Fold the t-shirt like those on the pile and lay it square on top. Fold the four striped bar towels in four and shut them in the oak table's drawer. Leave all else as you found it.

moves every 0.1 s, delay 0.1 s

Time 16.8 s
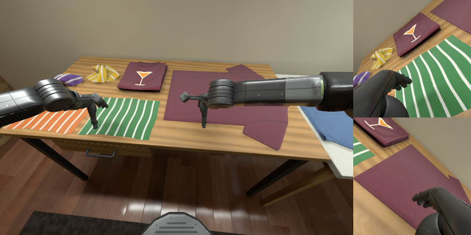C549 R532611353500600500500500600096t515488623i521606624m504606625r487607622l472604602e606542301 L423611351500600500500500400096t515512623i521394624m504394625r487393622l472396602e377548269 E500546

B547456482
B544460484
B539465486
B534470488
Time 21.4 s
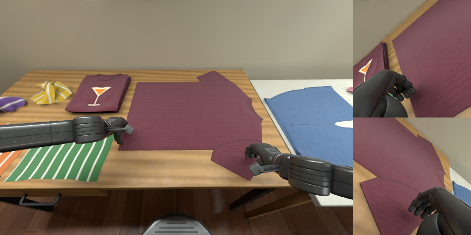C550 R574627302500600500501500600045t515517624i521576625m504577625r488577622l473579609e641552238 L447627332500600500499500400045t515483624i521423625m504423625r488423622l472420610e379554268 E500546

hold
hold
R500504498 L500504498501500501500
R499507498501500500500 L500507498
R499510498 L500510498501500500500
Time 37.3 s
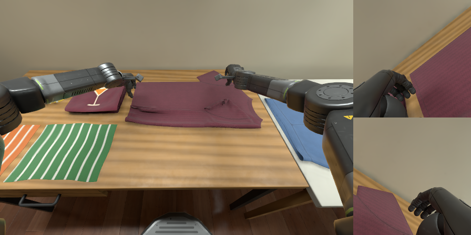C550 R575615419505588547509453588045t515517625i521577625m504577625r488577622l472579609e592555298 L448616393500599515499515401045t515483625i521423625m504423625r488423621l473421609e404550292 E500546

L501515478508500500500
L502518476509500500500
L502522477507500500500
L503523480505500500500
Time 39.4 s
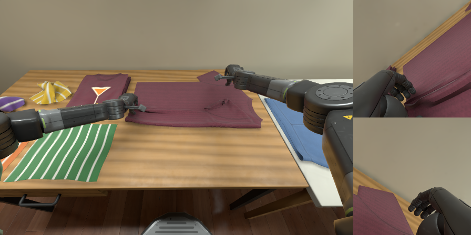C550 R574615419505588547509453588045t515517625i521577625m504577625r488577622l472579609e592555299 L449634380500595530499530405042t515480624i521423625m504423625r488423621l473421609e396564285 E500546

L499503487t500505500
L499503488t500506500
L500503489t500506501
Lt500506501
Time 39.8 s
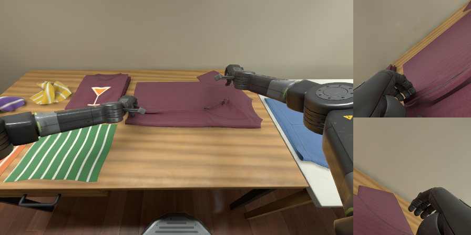C550 R574615419505588547509453588045t515517625i521577625m504577625r488577622l472579609e592555299 L449634376500595530499530405043t515481624i521423625m504423625r488423621l473421609e394565283 E500546

L500503495t500506501
hold
Lt501506500
Lt501506500
R501505486497500500500 L499504495t500501500r500503500l500503500
R501506481494499500500 L500504493t500494499i500502500m500502499r500505500l500505500
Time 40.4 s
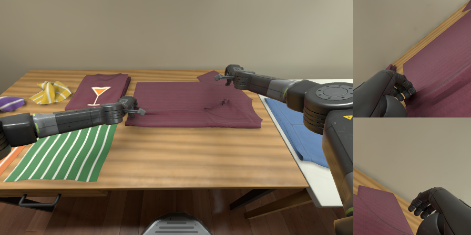C550 R574615419505588547509453588045t515517625i521577625m504577625r488577622l472579609e592555299 L449634375500595530499530405045t515483624i521423625m504423625r488423621l473421609e394564283 E500546

R501506478491498500500e485500506 L500504491t500499500i500501500m500502500r500502500l500501500
R500505477490498500500e486500505 L500503491t500498500i500502500r500503500l500503500
R500505476490498500500e488501505 L500500492t501492499i500505500m500503500r500503500l500503500
R500504476490498500500e489503504 L500498494t500501501i500500501m499500500r500501500l500501500
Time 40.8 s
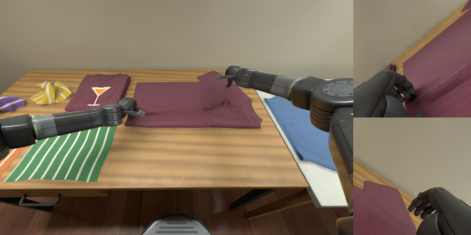C550 R574617414502593537508463592045t515517625i521577625m504577625r488577622l472579609e595551298 L449635373500596530500530404037t515477623i521425625m504425625r488427621l472425610e393565282 E500546

R501503477490498500500 L499492497499500500500t500506501i500500501r500497500l500497500
R500502478491497500500 L498486499498500500500i500499500m500499500e510489511
R499503478491498500500 L497481501494500500500t500504500
R499502479491498500500 L497477505490500501500t500501500
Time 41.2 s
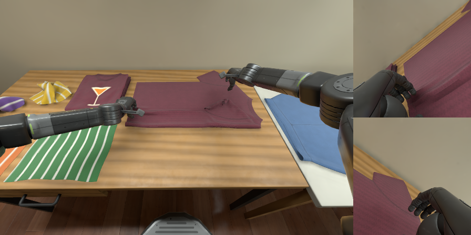C550 R575618408501597525504475597045t515517625i521577625m504577625r488577622l472579609e597547297 L449631373500596528500528404040t515480624i521426626m504425625r488425621l472423610e392560282 E500546

R499502479491498500500 L497478508486500500500
R500502480491498500500 L496483508485500500500
R500502480491499500500 L496488507485500500500
R499502481491499500500 L497493504488500500500
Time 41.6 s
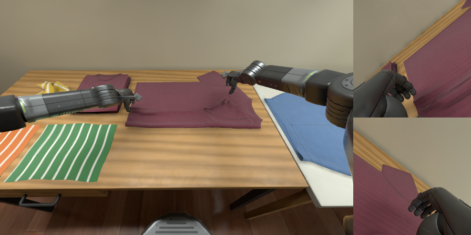C550 R576620402500599513502487599045t515517625i521577625m504577625r488577622l472579609e598547296 L447623376500600510500510400040t515481624i521426625m504425625r488425621l472423610e396551286 E500546

R499501484493498500500 L499497500492500500500
hold
hold
hold
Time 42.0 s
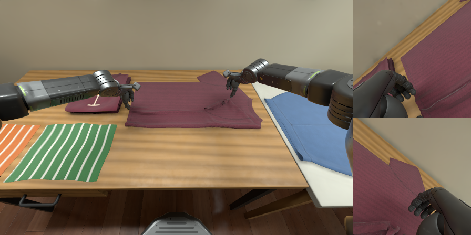C550 R576621399499600504500496600045t515517625i521577625m504577625r488577622l472579609e599547295 L446621377500600500499500400040t515481624i521426625m504425625r488425621l472423610e398549288 E500546

hold
hold
R498497495
hold
hold
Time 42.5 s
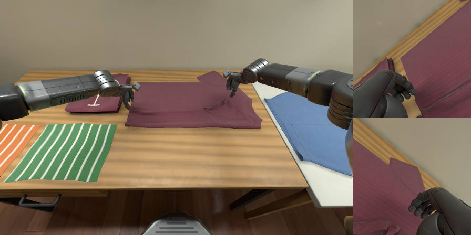C550 R575620399499600504500496600045t515517625i521577625m504577625r488577622l472579609e599547295 L446621377500600500500500400040t515481624i521426625m504425625r488425621l472423610e398549288 E500546

hold
hold
B505500500
B514500500
B524499499
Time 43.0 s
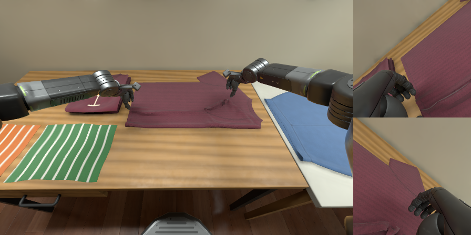C550 R575620399499600505500495600045t515517625i521577625m504577625r488577622l472579609e599547297 L446621377500600501500501400040t515481624i521426625m504425625r488425621l472423610e398549289 E500546

L500503501 B533499499
B541499499
B546499499
B550499498
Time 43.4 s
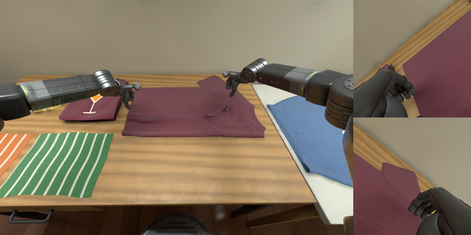C550 R575621399499600504500496600045t515517625i521577625m504577625r488577622l472579609e598547296 L446622377500600500500500400040t515481624i521426625m504425625r488425621l472423610e398549288 E500546

B553499498
B554499499
B552499499
B549499499
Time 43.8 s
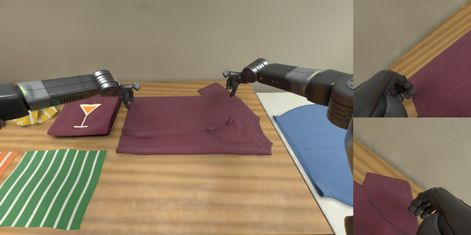C550 R575620399499600504500496600045t515517625i521577625m504577625r488577622l472579609e599547295 L446621377500600500500500400040t515481624i521426625m504425625r488425621l472423610e398549288 E500546

B543499499
L500499495 B536499499
B526499499
B517499499
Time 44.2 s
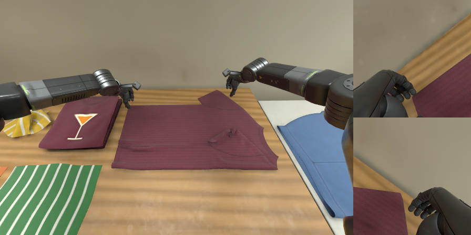C549 R575618403500600506500494600045t515517625i521577625m504577625r488577622l472579609e597549304 L446620382500600501500501400040t515481624i521426625m504425625r488425621l472423610e400550297 E500546

L501506508 B510500500
R500501503 Le504498503
R501496498 L498496498
R502496498501501500500
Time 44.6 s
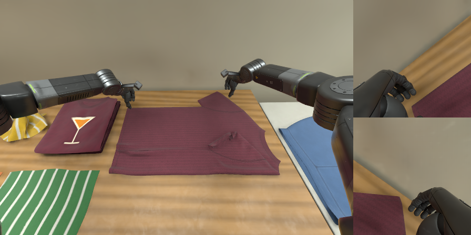C549 R575620404500600505500495600045t515517625i521577625m504577625r488577622l472579609e595550303 L447621382500600500500500400040t515481624i521426625m504425625r488425621l472423610e401549296 E500546

R502499500501501500500
R501502502
hold
R500498500
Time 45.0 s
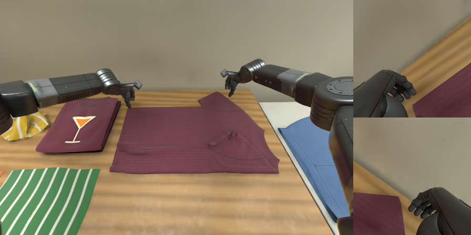C549 R575621405500600505501495600045t515517625i521577625m504577625r488577622l472579609e594551304 L446622383500600500500500400040t515481624i521426625m504425625r488425621l472423610e401549297 E500546

hold
R500497498
hold
hold
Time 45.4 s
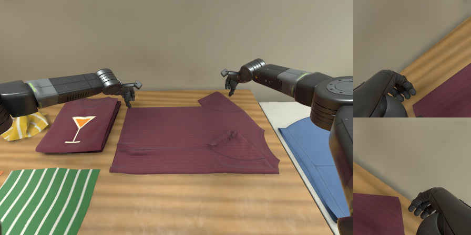C549 R575620405500600505501495600045t515517625i521577625m504577625r488577622l472579609e594551305 L446621383500600500500500400040t515481624i521426625m504425625r488425621l472423610e401549297 E500546

R497503500500501500500 L499503500
R495508501500502500500 L498508499
R492516502499503500500 L496514499501500500500
R490521504499504500500 L495519500
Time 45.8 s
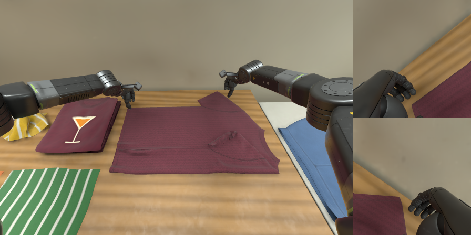C549 R574623406500600505503495600045t515517625i521577625m504577625r488577622l472579609e591553306 L446625383500600500500500400040t515481624i521426625m504425625r488425621l472423610e401551297 E500546

R489522504499504500500 L494519501501499500500
R490519504499504500500 L495517500501499500500
R493514503 L496512500
R494511501500502500500 L497510499501500500500
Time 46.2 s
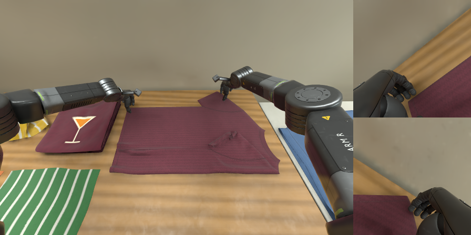C549 R570632408500600503508497600045t515517625i521577625m504577625r488577622l472579609e582560308 L443632383500600501501501400040t515481624i521426625m504425625r488425621l472423610e402555297 E500546

R497505500
hold
L500499499
hold
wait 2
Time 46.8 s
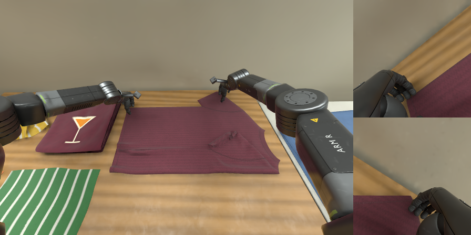C549 R569634408500600503509497600045t515517625i521577625m504577625r488577622l472579609e580562308 L443634384500600502500502400040t515481624i521426625m504425625r488425621l472423610e402556297 E500546

hold
R501497498 L501497499
hold
hold
L501498499
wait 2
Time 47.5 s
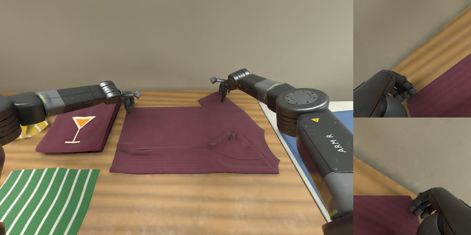C549 R569633408500600503509497600045t515517625i521577625m504577625r488577622l472579609e580562308 L443633384500600502500502400040t515481624i521426625m504425625r488425621l472423610e402556297 E500546

R500504498500501500500 L500504499
R500508497 L500509498
R500510497 L500511498
R500506498 L500506499
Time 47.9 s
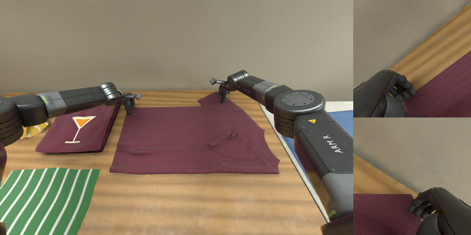C549 R569636408500600503510497599045t515517625i521577625m504577625r488577622l472579609e579564308 L443636384500600502500502400040t515481624i521426625m504425625r488425621l472423610e402558297 E500546

L500502499
R500502498 L500502499
hold
hold
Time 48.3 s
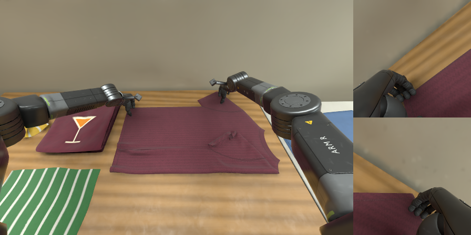C549 R569636409500600503510497599045t515517624i521577625m504577625r488577622l472579609e578565309 L443636384500600502500502400041t515481624i521426625m504425625r488425621l472423610e403558298 E500546

hold
R500502497t500502500i500498500m500498500r500498500l500498500 L500502498t500498500i500501500m500501500r500501500
R500502496t500505500i500495500m500495500r500495500l500494500 L500502497t500495500i500504500m500505500r500505500l500504500e500498500
R500502495i500495500m500495500 L499502496
R500502495t501505500i500495500m500494500r500495500l500495500 L499502495i500504500m500505500r500505500
